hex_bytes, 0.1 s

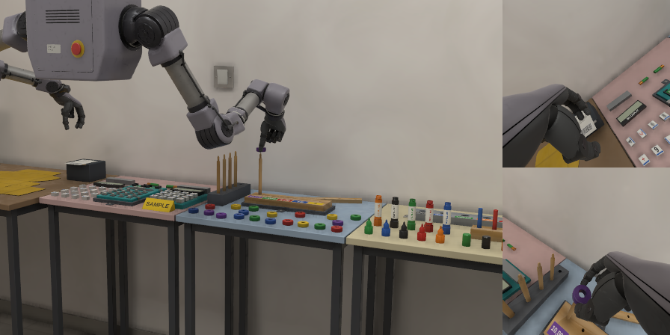R 43 326 2316, -29 96 3, 25 4 97, 17, tips 15 24 124, 22 69 125, 5 45 63, -12 43 56, -28 40 52. L -683 283 2562, 0 100 0, -47 0 -88, 48, tips 15 -15 124, 23 -78 125, 5 -78 125, -11 -40 66, -27 -38 59. Base. Camera 526, 0 17 99, 100 -1 0

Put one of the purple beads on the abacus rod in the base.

7DC80287F800800800F9E800800800800800800800800800800800800800800800800800800800800800800800800800800800800800800800800800800800800800800800800
